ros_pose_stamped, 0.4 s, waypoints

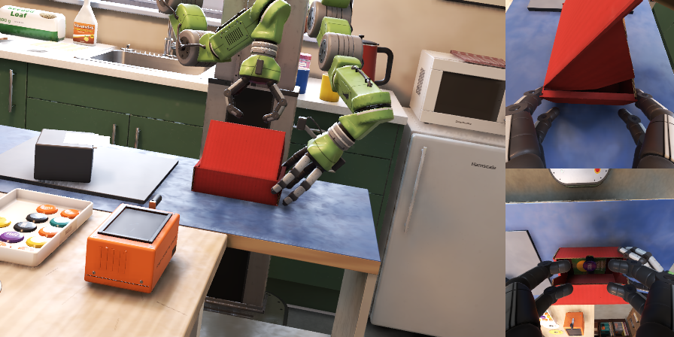R 404 56 140, 26 0 -96, 0 100 0, 48, tips 19 -32 131, 18 32 130, -18 32 131, -18 -32 131. L 496 155 30, 0 -62 -79, -100 -1 0, 119, tips 18 68 146, 18 -67 146, -18 -56 148, -18 55 148. Base. Camera 1787 180 452, -95 -7 -29, -12 98 14
right_pose: {position: {x: 0.4043, y: 0.0560, z: 0.1400}, orientation: {x: 0.002, y: 0.991, z: 0.002, w: 0.133}}
right_gripper: {position: 0.0480}
right_thumb: {thumb_x: 0.0185, thumb_y: -0.0321, thumb_z: 0.1309}
right_index: {index_x: 0.0184, index_y: 0.0320, index_z: 0.1304}
right_middle: {middle_x: -0.0184, middle_y: 0.0319, middle_z: 0.1309}
right_ring: {ring_x: -0.0184, ring_y: -0.0321, ring_z: 0.1309}
left_pose: {position: {x: 0.4964, y: 0.1553, z: 0.0305}, orientation: {x: 0.671, y: -0.666, z: 0.232, w: 0.230}}
left_gripper: {position: 0.1193}
left_thumb: {thumb_x: 0.0183, thumb_y: 0.0681, thumb_z: 0.1459}
left_index: {index_x: 0.0184, index_y: -0.0673, index_z: 0.1458}
left_middle: {middle_x: -0.0184, middle_y: -0.0561, middle_z: 0.1481}
left_ring: {ring_x: -0.0184, ring_y: 0.0546, ring_z: 0.1479}
base: {forward: 0.0000, left: 0.0000, turn_left: 0.000}

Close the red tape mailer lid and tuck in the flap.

right_pose: {position: {x: 0.4306, y: 0.0580, z: 0.1200}, orientation: {x: 0.007, y: 0.991, z: 0.001, w: 0.133}}
right_thumb: {thumb_x: 0.0183, thumb_y: -0.0322, thumb_z: 0.1312}
right_index: {index_x: 0.0184, index_y: 0.0321, index_z: 0.1307}
right_middle: {middle_x: -0.0184, middle_y: 0.0322, middle_z: 0.1314}
right_ring: {ring_x: -0.0184, ring_y: -0.0326, ring_z: 0.1314}
left_pose: {position: {x: 0.4965, y: 0.1554, z: 0.0305}, orientation: {x: 0.671, y: -0.666, z: 0.231, w: 0.231}}
left_gripper: {position: 0.1002}
left_thumb: {thumb_x: 0.0183, thumb_y: 0.0465, thumb_z: 0.1491}
left_index: {index_x: 0.0184, index_y: -0.0336, index_z: 0.1490}
left_middle: {middle_x: -0.0184, middle_y: -0.0350, middle_z: 0.1494}
left_ring: {ring_x: -0.0184, ring_y: 0.0336, ring_z: 0.1482}
